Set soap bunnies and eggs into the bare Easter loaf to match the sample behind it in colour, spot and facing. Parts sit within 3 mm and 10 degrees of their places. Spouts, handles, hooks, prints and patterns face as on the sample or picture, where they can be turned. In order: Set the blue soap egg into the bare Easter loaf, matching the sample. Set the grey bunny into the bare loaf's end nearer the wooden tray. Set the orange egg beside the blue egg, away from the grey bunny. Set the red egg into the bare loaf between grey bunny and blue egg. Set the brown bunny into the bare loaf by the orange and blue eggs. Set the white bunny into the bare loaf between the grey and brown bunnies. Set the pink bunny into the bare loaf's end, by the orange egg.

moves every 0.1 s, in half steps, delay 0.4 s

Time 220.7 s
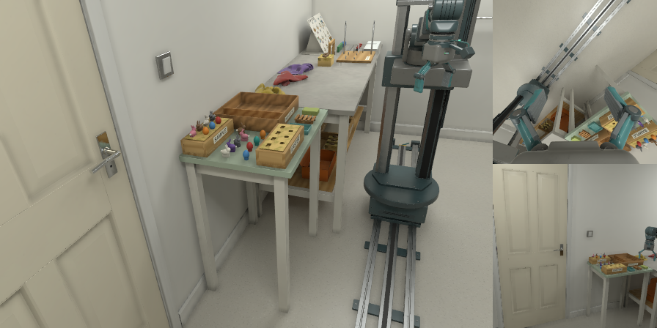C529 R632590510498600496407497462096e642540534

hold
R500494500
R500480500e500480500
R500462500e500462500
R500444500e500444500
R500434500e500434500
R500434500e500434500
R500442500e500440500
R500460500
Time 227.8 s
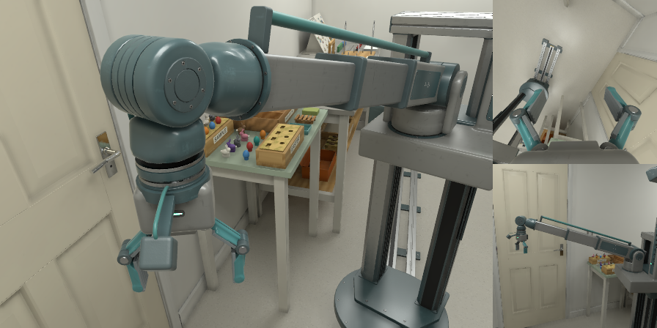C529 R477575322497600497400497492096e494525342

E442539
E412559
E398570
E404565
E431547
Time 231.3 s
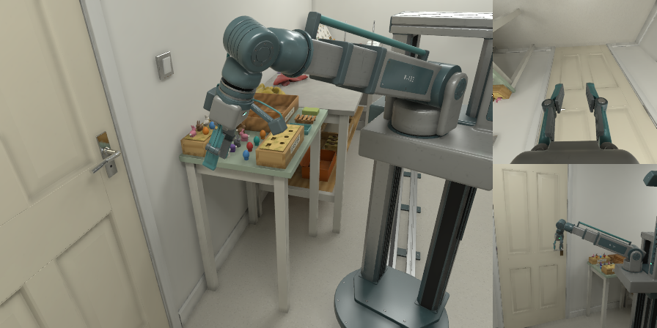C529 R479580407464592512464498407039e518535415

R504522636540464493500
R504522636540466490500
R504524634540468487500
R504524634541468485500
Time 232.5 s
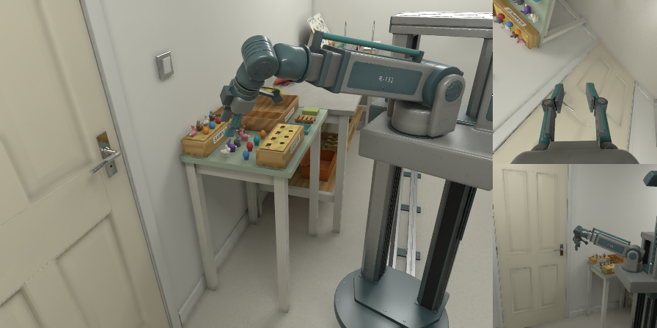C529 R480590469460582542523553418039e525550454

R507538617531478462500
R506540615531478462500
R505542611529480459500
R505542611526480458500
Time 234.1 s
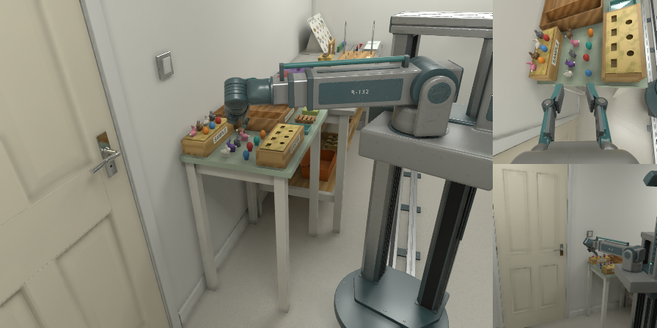C529 R483618538496567574592531477039e510579494

R502558516
hold
hold
hold
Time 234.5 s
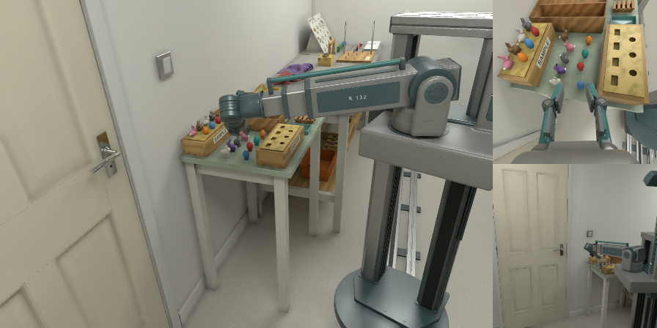C529 R484632549507565576598508484039e504592503

hold
hold
R503518508
R508538517
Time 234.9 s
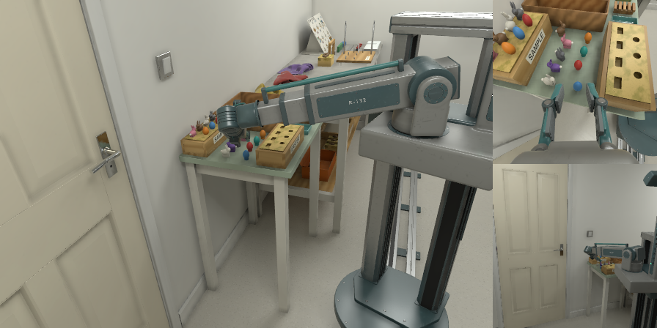C529 R484639551511564576599500485039e502598504

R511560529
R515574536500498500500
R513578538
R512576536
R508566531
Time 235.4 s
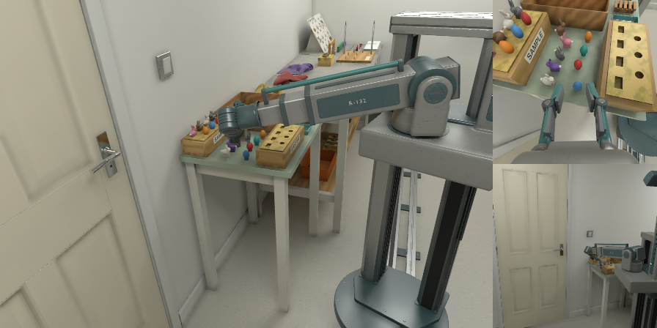C529 R484641552511564576599500485039e502600505

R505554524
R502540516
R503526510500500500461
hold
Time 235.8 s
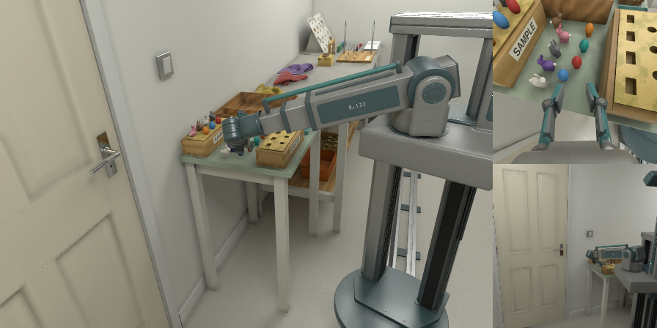C529 R486653558511564576599500486039e504609510

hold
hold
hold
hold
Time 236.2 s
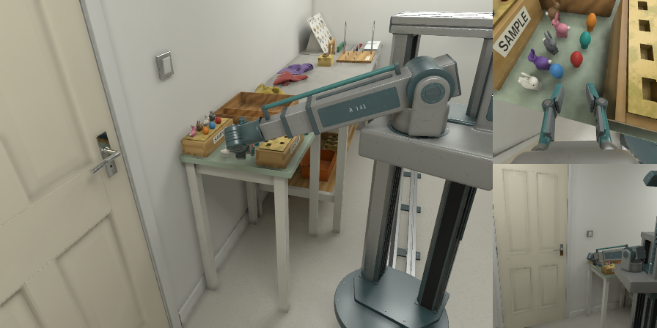C529 R487660561511564576599500486039e504615512

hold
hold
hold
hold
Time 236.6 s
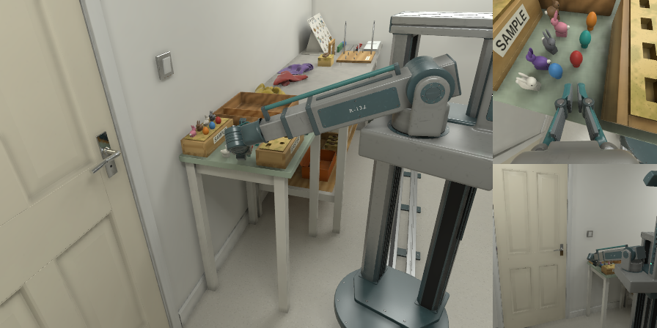C529 R487661561511564576599500486001e504616513

R497476502500498503534
R494454505502494506500
R487434512505484506500
R480430517509476506500
R475440523511470502500
R472454523513466498500
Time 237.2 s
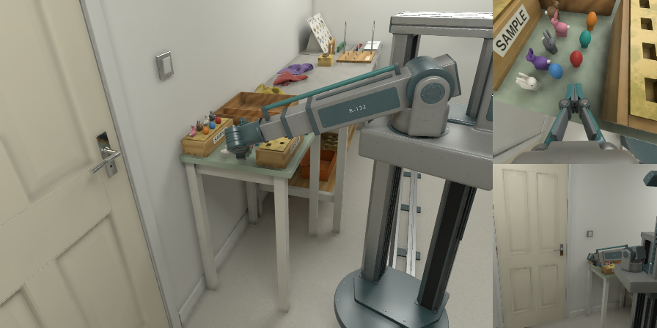C529 R487660561510564576599500486000e504616513

R475472521511470494500
R480482517508474494500
R487492512
hold
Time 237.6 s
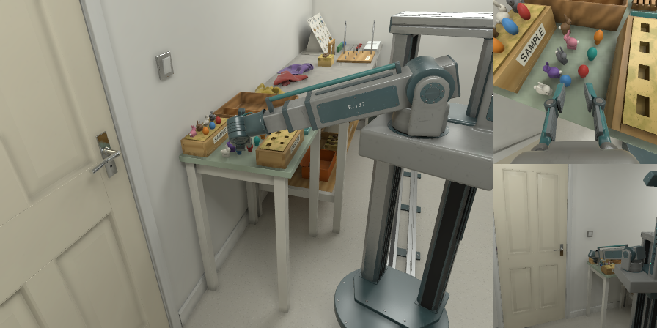C529 R484650564501562579600503496034e507608513

R497500502502496499500
hold
R500500500
hold
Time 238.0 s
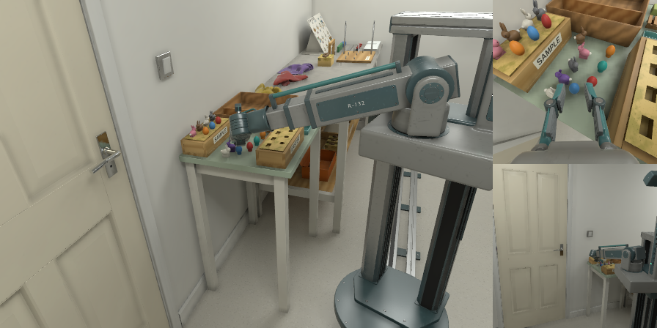C529 R481647566491558581599500511034e510607514

R501502502
R499518508
R497538520
R496556528
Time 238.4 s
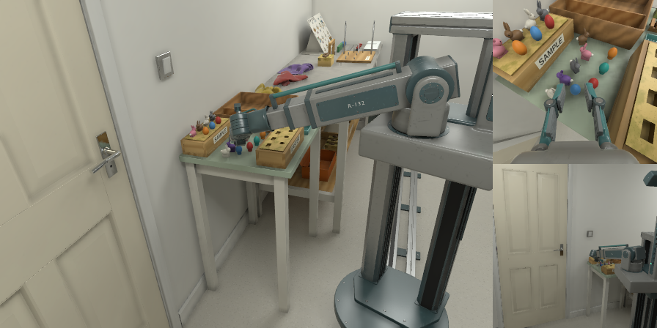C529 R481647567490558581599500513034e510607514

R497564532
R496560528
R496550525
R498536517
R498524511500500500466
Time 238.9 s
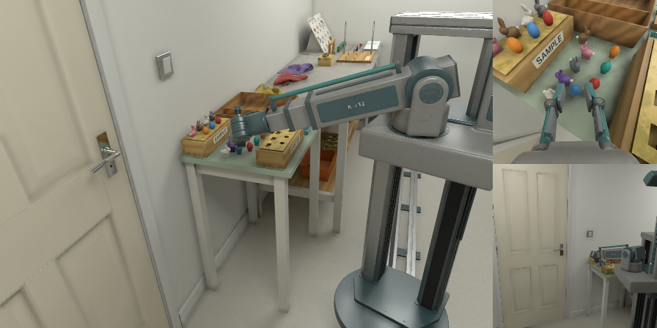C529 R481651569490558581599500513034e509611516

hold
R500504503
hold
hold
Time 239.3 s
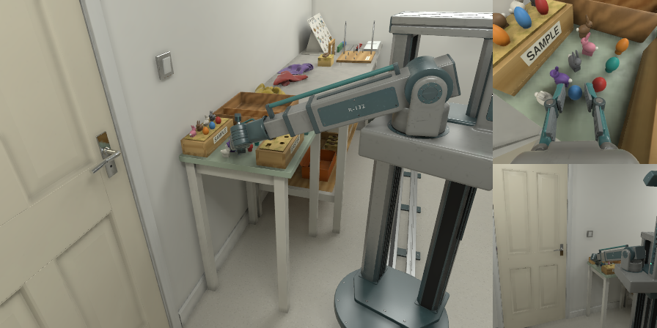C529 R480659573490558581599500513034e508618520

hold
hold
hold
R503472500501502504500
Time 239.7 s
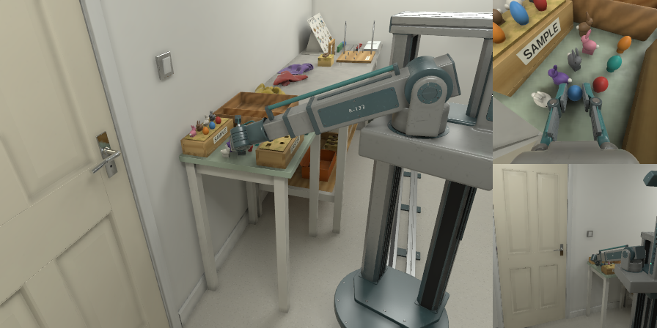C529 R480661574490558581599500513025e508619521

R510444500502504506500
R532412499503514510500
R559398499501526512500
R585400497501536512500
R602414497500546510500
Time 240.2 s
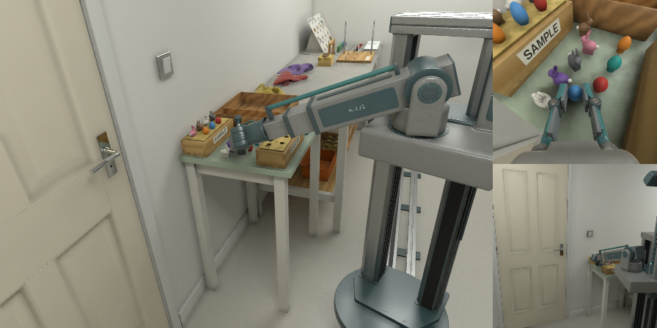C529 R480660574490558581599500512025e508618521

R611434495498550507500
R612452494498552504500
R612470494497554500500
R612484494498554497500
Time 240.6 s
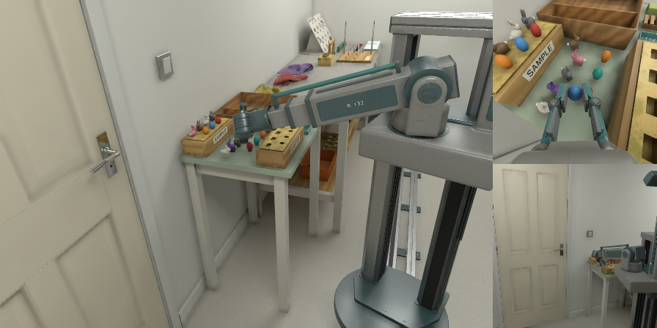C529 R487646574495557582600506502025e512607520

R610496493495554494500
R604504493496552491500
R594510493494548489500
R581514495497540490500
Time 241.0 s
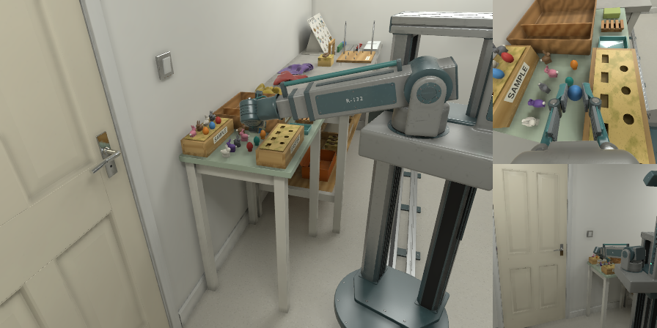C529 R504637573515558580597509476025e518599519

R559522496496530491500
R538528497497520492500
R519524499
hold
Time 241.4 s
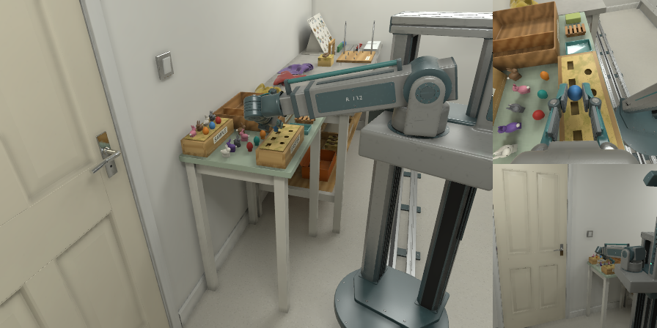C529 R520637572538558572587505451025e521598522

hold
hold
hold
R499508498503500498500
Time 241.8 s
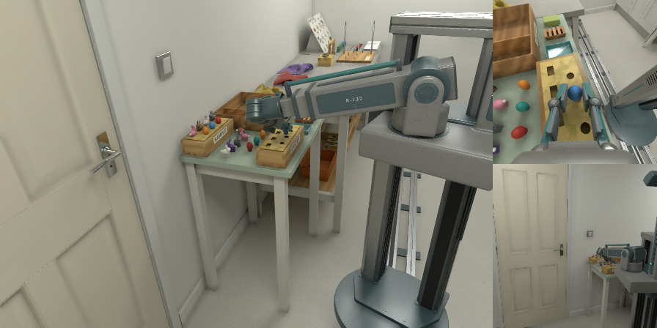C529 R527641571550558565579500439025e522602525

R500514497506500498500
R500518497
R499520498
R500518500502500499500
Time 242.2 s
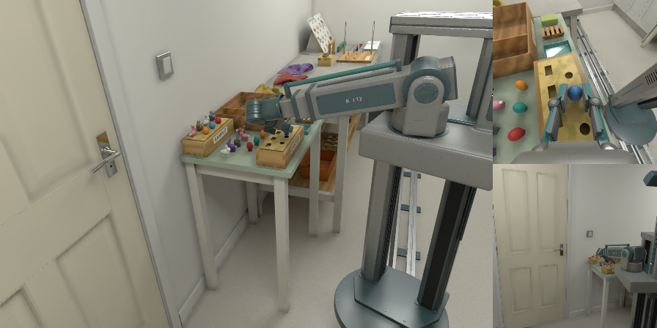C529 R528641571550558564579500439025e521602525

R500518500
R500518500
R500516500
hold
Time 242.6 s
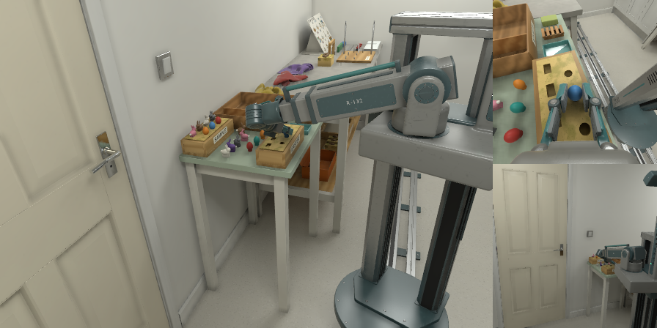C529 R528644571551556566579501439025e521605525

hold
hold
R500504500
R501500502498500501514
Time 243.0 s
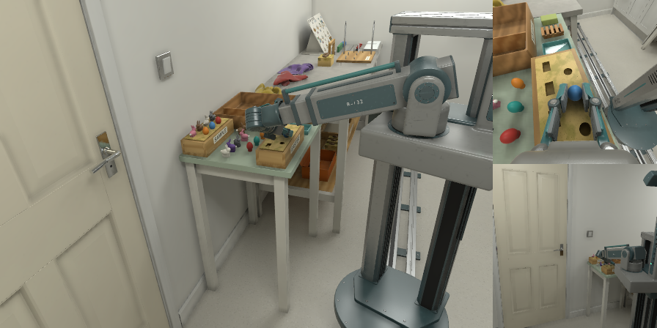C529 R528646571551555566579500439025e521607524

hold
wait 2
R500498500
hold
R500496500
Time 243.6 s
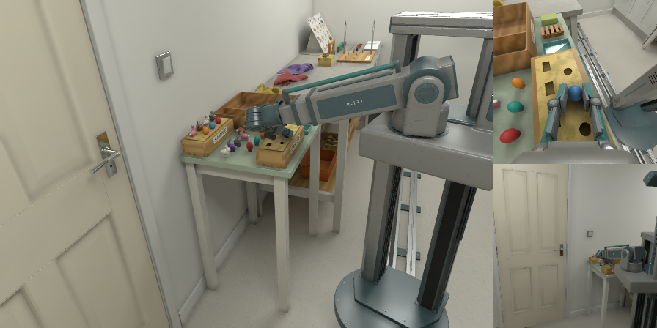C529 R528646571551555566579500439030e521607524

R497476500500498503500
R494452502499496506500
R485438506494486509500
R473438510490476513500
R462448516485464514500
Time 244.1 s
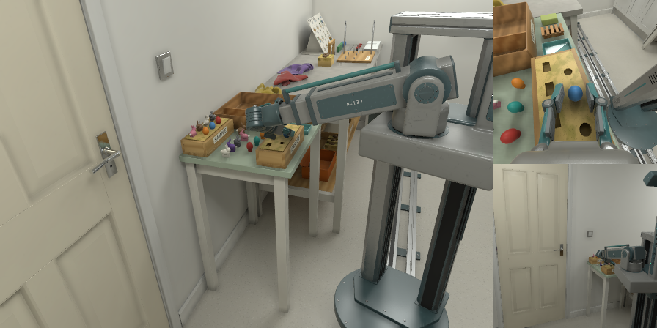C529 R528645571551555566579501439039e521607524

R453458517484456515492
R448466521484452512500
R447472519486450511500
R445478520489450508500
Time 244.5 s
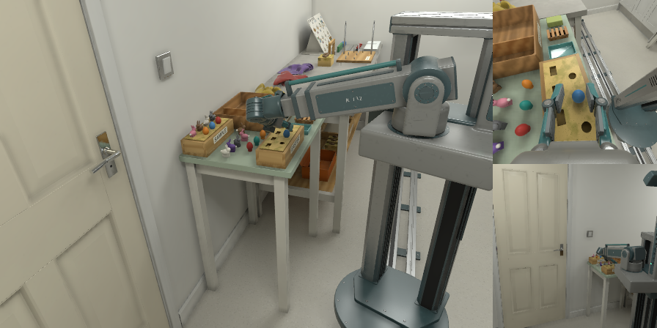C529 R526638572545559567582502443039e523599524

R445484520490448507500
R444490522492448506500
R444494522494446505500
R441498521496446505500
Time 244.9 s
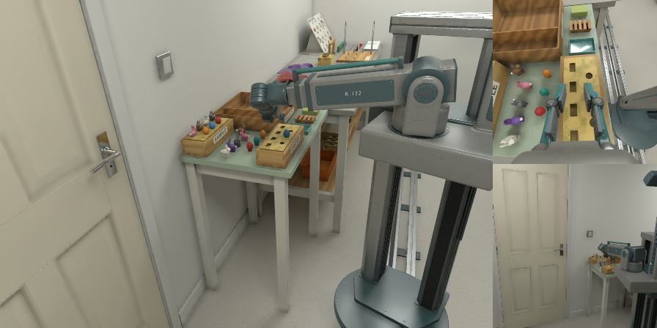C529 R519632575525567570593504463031e527590525

R441502521498446504500
R439508522502446503500
R439512522504448502500
R439516522507448502500
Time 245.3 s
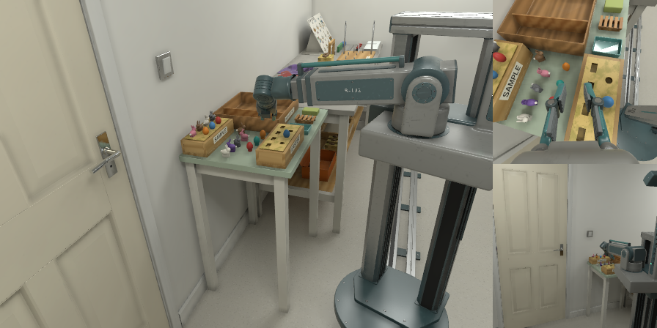C529 R510630578503571570599506489031e530587527

R438520524508448501500
R438526524511448502500
R438534524513448500500
R437544522516450501500
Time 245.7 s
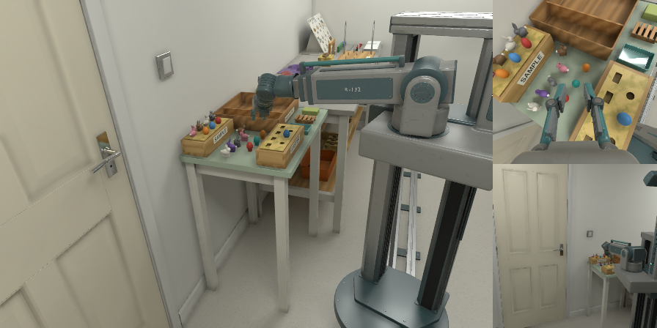C529 R501631581483571568598507518031e533587531

R439556522514454499500
R450564517513464498500
R464564512508474497500
R480548507
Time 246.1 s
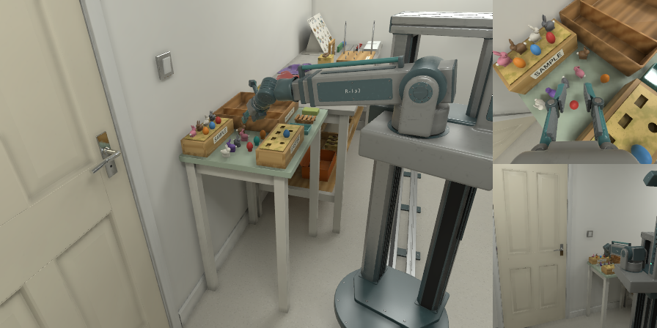C529 R491634585464568564590506544031e533592536

R492526503500492497500
R498512501
hold
hold
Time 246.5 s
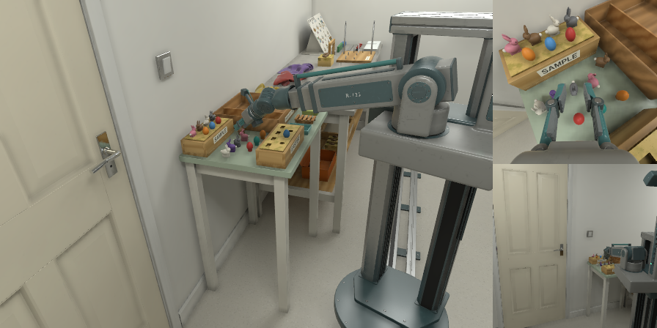C529 R483643588452564560578501562031e531601541

hold
R492518506494500495508
R485538514487500490500
R478556521487500490500
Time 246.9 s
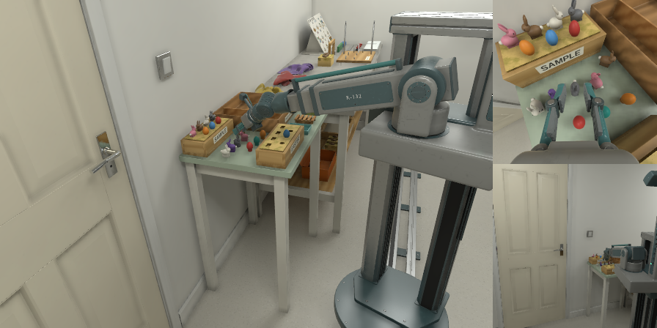C529 R482647588450565558576500565031e530604542

R478564524491500492500
R481558519
R486550515
R490536510
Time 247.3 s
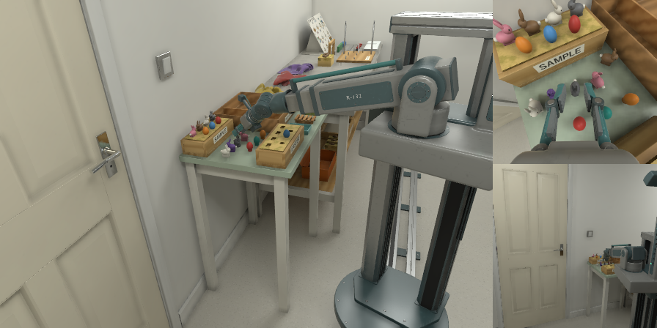C529 R481650589452568556576500565034e529604543

R493524508499500498461
hold
hold
R500500500
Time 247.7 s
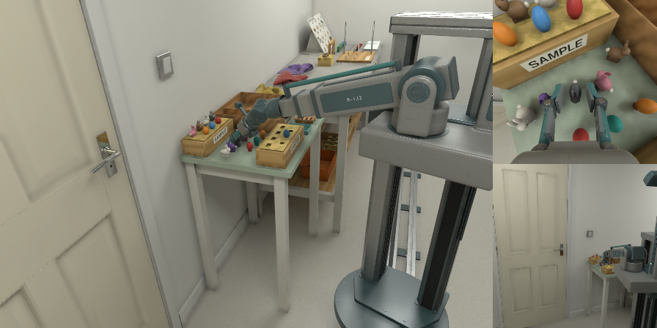C529 R478659592454571554576500565039e524610548

hold
hold
R500500500
hold
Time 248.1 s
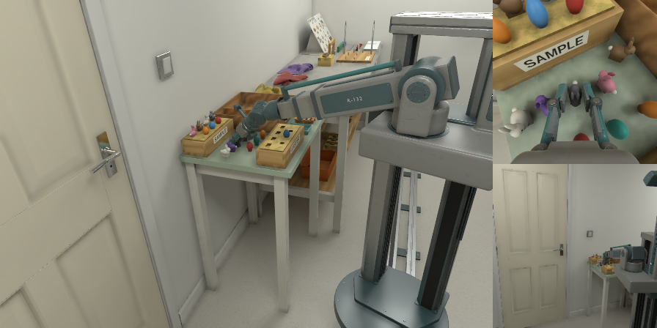C529 R477661593454571554576500565022e523613549

hold
R503472500501502504500
R511442502501506504500
R531412502499518506500
R554400505496530505500
R572408506494542505500
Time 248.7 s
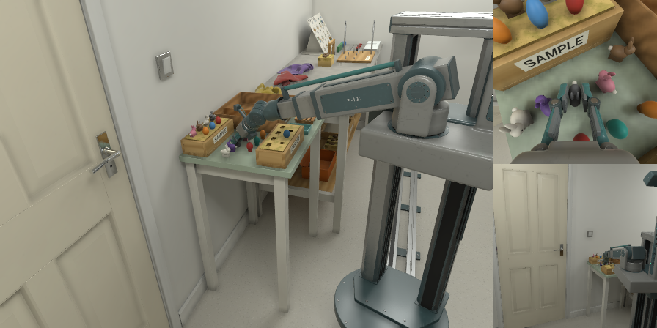C529 R477661593454571554576500565022e523613549

R582422506492548503500
R585440507491552502500
R586454506493552500500
R585466507494554499500
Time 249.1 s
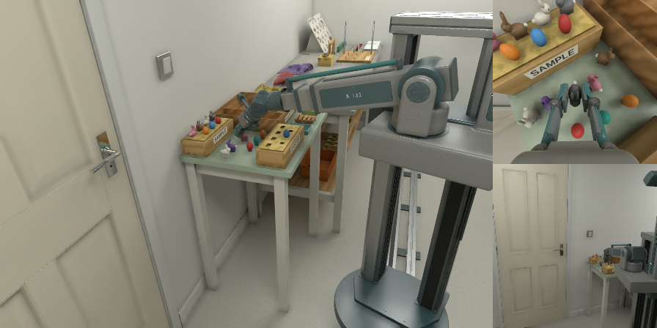C529 R482648593458571557582503557022e525604547

R585476507496554498500
R582484506498554497500
R581490505498554497500
R578496504499554496500
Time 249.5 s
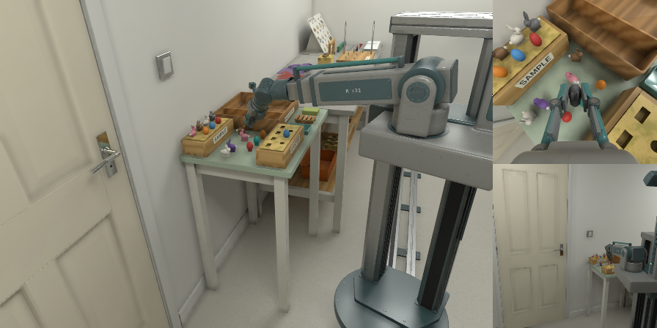C529 R495639594473573563594506534022e530594545

R578500504501554494500
R575504504502554493500
R574508505505552494500
R567510503505548494500
